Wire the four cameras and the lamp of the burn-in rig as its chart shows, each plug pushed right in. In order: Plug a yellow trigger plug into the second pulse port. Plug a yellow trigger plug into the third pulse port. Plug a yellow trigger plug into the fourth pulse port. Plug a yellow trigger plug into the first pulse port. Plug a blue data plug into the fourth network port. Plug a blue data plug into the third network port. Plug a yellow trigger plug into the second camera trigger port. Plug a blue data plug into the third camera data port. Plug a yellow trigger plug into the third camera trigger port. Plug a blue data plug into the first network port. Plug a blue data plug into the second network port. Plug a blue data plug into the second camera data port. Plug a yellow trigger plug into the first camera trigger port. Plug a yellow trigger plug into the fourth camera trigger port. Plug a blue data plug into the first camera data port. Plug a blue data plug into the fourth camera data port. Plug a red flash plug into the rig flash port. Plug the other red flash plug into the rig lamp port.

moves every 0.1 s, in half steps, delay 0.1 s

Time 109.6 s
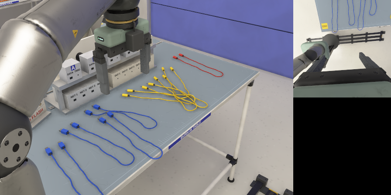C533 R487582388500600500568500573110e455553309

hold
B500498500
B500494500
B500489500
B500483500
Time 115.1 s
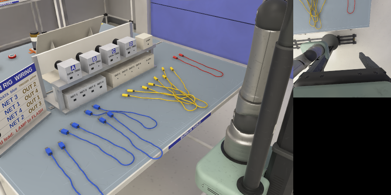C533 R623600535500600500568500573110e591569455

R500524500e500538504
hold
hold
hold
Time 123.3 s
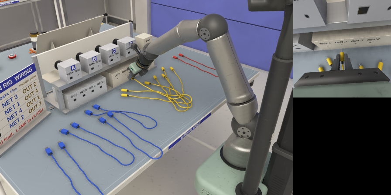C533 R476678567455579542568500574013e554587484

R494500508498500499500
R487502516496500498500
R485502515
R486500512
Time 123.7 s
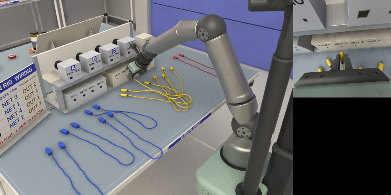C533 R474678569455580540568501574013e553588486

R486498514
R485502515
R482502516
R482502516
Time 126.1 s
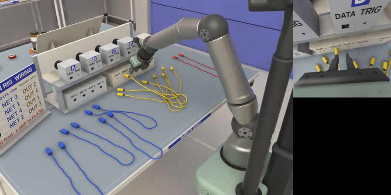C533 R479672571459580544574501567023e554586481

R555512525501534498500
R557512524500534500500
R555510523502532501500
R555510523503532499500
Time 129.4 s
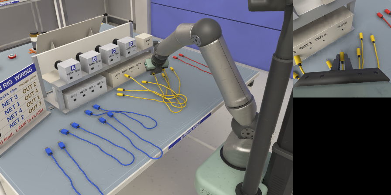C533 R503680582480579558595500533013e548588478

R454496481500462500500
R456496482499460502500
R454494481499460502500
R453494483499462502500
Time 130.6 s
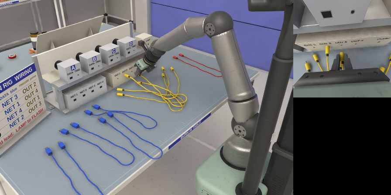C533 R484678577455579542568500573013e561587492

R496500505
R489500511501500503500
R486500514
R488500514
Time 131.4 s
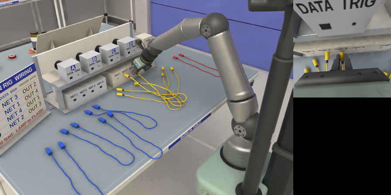C533 R480678581454578542568501574013e558589495

R482502516
R486502512
R489500511
R493500506
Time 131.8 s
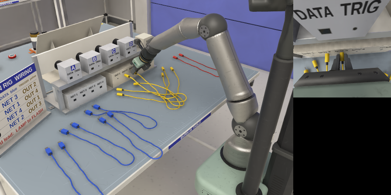C533 R479678582455579541568501574013e556590496

R496500505
hold
hold
hold
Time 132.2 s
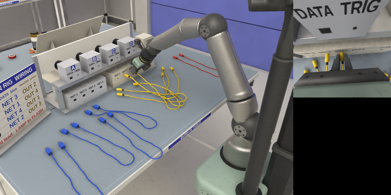C533 R479678582454578542568501574013e557590496

hold
hold
hold
R496500505502500501510
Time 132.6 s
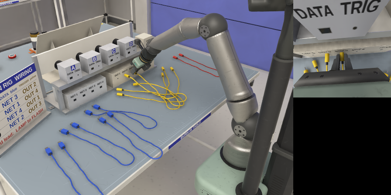C533 R479678582454578542568501574013e557590496

hold
hold
R498500499
hold
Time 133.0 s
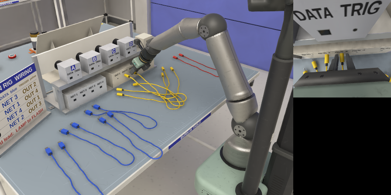C533 R479678582454578542568500574023e557590496

R507490494
R514476486
R512466470500492500500e524480473
R504466454500480500500e532480474
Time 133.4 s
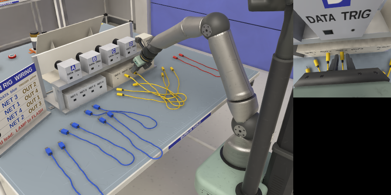C533 R480675580453578542567500574023e558588494

R492476447500472500500e531486487
R478492450498468499500e523494503
R470504453499468497500
R470508453501468498500
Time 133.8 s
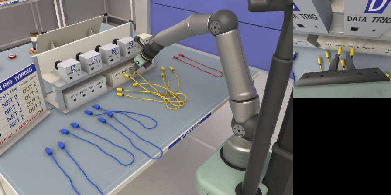C533 R477671569446578531550500587023e564585491

R471514451500466500500
R474522454498466499500
R477524462498472499500
R482520471500480500500
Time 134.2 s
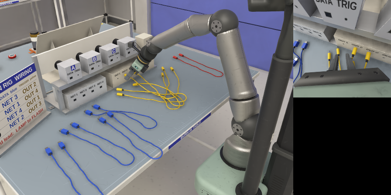C533 R472674560441579518529500596023e566586494

R492514484500488500500
hold
hold
R490514502498502499500
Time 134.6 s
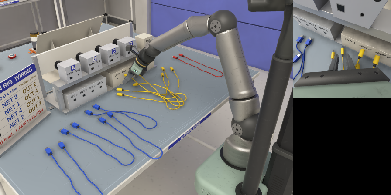C533 R469677556440579512519500598023e565587497

R478530506498504499500
R469544507500504500500
R468548504
R474544504
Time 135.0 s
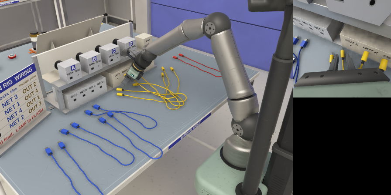C533 R465682557440579513521500598023e561590500

R483534504
R493518501
hold
hold
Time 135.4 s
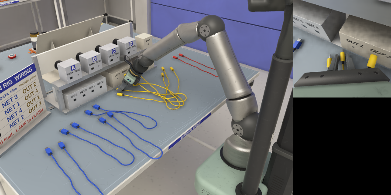C533 R461690557440579513522500598023e557594505

R500502500500502500477
hold
hold
hold
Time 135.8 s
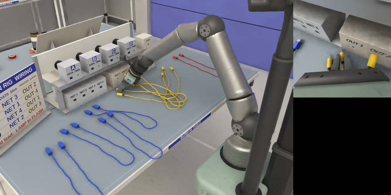C533 R461690557440579514522500597013e557594504

R504490500
R514470497
R532444502500504500500
R548424514500510500500
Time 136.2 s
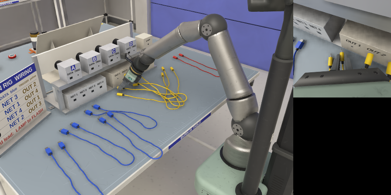C533 R463685557440579514523500597013e559592503

R560426534500520500500
R566448556498530499500
R566472566498534499500
R568490572500538500500
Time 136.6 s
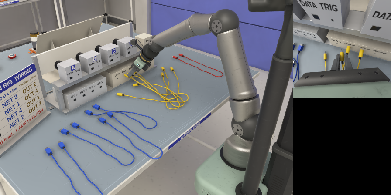C533 R477672566443579524540501592013e566586494

R568504570501538498500
R567520567501536498500
R551530560500530500500
R522534546500518500500
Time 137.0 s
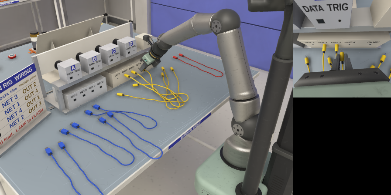C533 R492674581452579538563501577013e567585493

R501528529500508500500
hold
hold
hold
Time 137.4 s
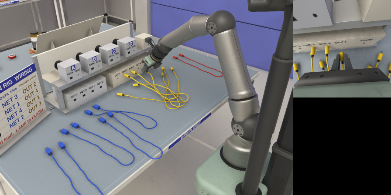C533 R493678586455579541568501574013e564588497

hold
hold
hold
R498500499
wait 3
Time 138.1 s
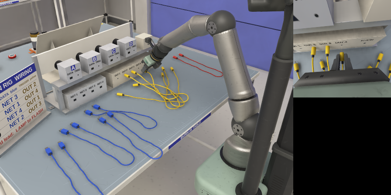C533 R492678586454579541568501574013e564588497

R493500506502502501500
R486500512
R486500514502500501500
R488498514
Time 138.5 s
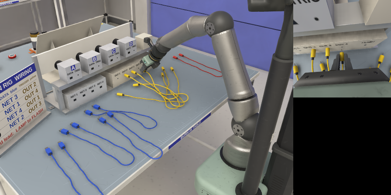C533 R490678588455579542568500573013e563588498

R486498514
R483500515
R480502516
R480502516
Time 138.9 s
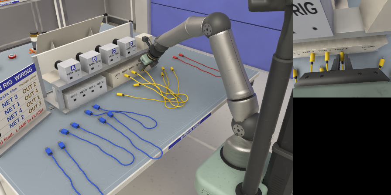C533 R488678590455579542568500573013e561590499

R480502516
hold
R491500507
R494502504
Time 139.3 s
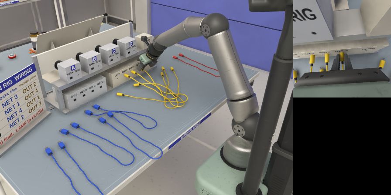C533 R488678591455579541568500573013e559591500

hold
hold
R494500504502500501510
hold
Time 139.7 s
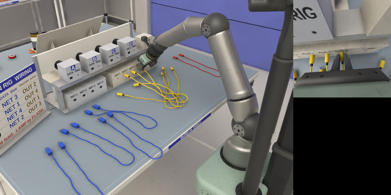C533 R488678591455579542568500573014e560591500

hold
hold
R503498497
R511482489
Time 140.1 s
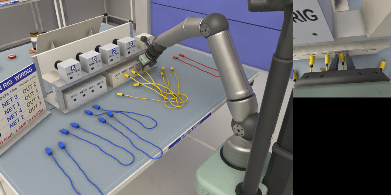C533 R487678591455578542568500573023e559591500

R523468486500502500500
R543470496500514500500
R560480512500526500500
R563494526498532499500
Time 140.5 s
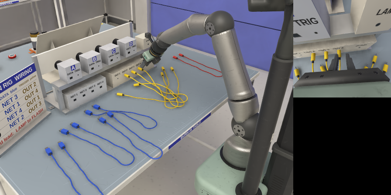C533 R492673590457578545571500570023e563588496

R563506537498536499500
R559514540500538500500
R560512538500536500500
R560514538501536498500
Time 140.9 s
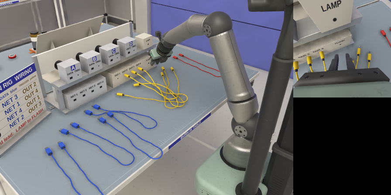C533 R506673597470579554587500549023e560587492

R558514537501536498500
R547510528500528500500
R535506521500520500500
R518504510
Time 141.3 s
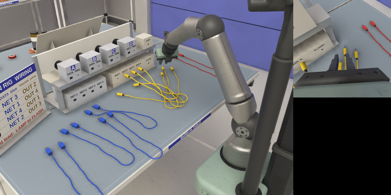C533 R519676605485579560597500524023e554590492

R504502502501504498500
hold
R499500502500500500500
hold
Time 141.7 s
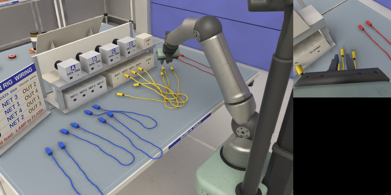C533 R521676606488579560598500521023e552591492

hold
R497514507
R497530518
R496544526
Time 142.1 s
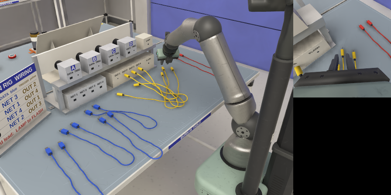C533 R520679607487579560598500521023e552591493

R494548526
R495544522
R498532516
R499516508
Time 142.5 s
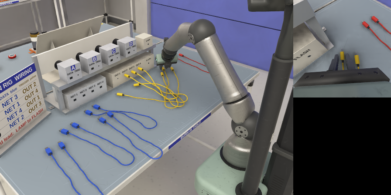C533 R519688612487579560598500521023e548596501

hold
hold
hold
R500500500500500500477
hold
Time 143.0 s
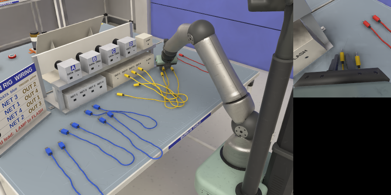C533 R519689613487579560598500521023e548597502

hold
hold
R501498498
R502480490
R501458477500498500500
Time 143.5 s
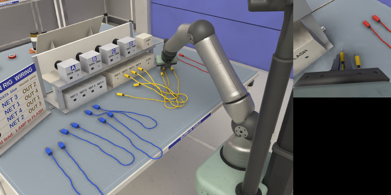C533 R519689613487579560598500521013e548597502

R485446453500492500500
R466444436500486500500
R445452425498480499500
R428464422498476499500
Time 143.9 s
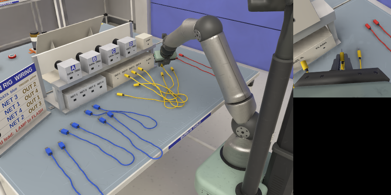C533 R514677601482578559596500528013e552591493

R419472423500474500500
R420478421500472500500e509484463
R420486421500472500500
R419494419500472500500
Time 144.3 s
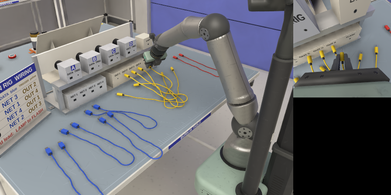C533 R499672586472579555589500545013e555586483

R419500419498472499500
R419502419497472501500
R420512421499472502500
R426522428500474500500
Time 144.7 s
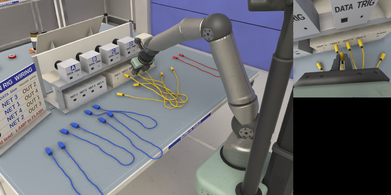C533 R479672566460579547576500565013e556584478

R442530456500482500500
R458528487499490502500
R478518500
hold
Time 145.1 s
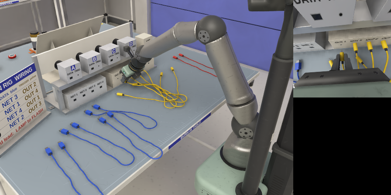C533 R467677558455579541568500573013e552587479

hold
R501500503
hold
hold
R496500505
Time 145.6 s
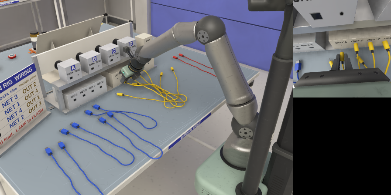C533 R467678558454579541568501573013e551587480

R490500513502500501500
R487502516
R486500514
R486500512
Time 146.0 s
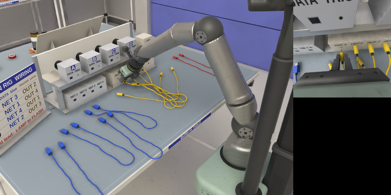C533 R465678561454578542568500573013e550588481

R484500513
R484500517
R482500516
R482502516
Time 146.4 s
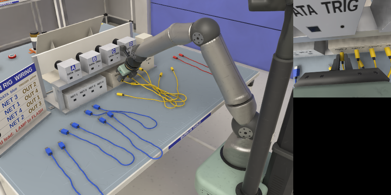C533 R463678563455579541568500574013e547590483

R486502514
R491500511
R495500507
R496500505
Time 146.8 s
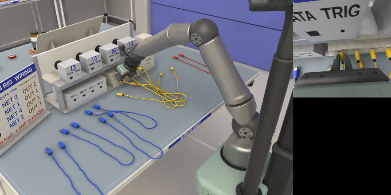C533 R462678563455580541568500574013e546590484

hold
hold
R496500505502500501512
hold
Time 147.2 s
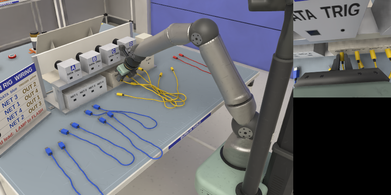C533 R462678563455579541568500573013e547590484

hold
hold
R503496499
R510484491
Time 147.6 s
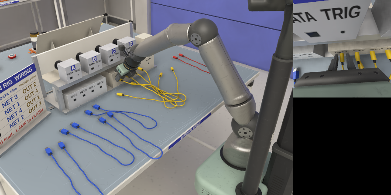C533 R462678564455579542568500574025e546590484

R516470476
R506468448500494500500
R488478424500488500500
R470494412500486500500
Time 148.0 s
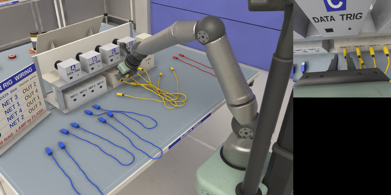C533 R463672556453578541565500576025e551587479

R456508408500484500500
R452516406498482499500
R452514406498482499500
R454514407501482498500
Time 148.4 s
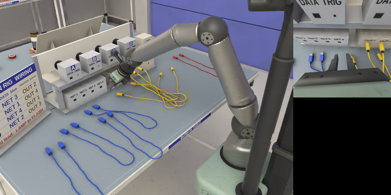C533 R455673538449579535557500582025e552585473

R457514411501484498500
R466510430500488500500
R476508453500492500500
R488504478
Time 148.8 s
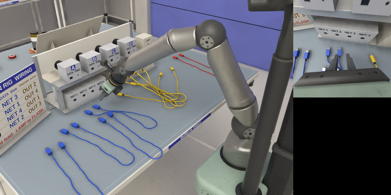C533 R445676518446579529546499589025e549586467

R496500494500498500500
hold
hold
hold
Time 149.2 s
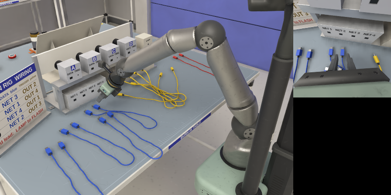C533 R444676517445579528545499589025e548586467

hold
hold
R501500503
hold
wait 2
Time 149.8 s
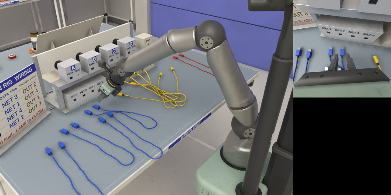C533 R444676517445579528545499589025e548586467

R492514503500506500500
R484528506499512502500
R476542510499514502500
R476548512500514500500
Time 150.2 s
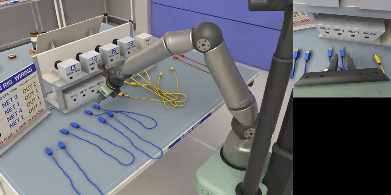C533 R443678517446579530548500588025e545588466

R478546510500510500500
R485534509500504500500
R495516507
hold
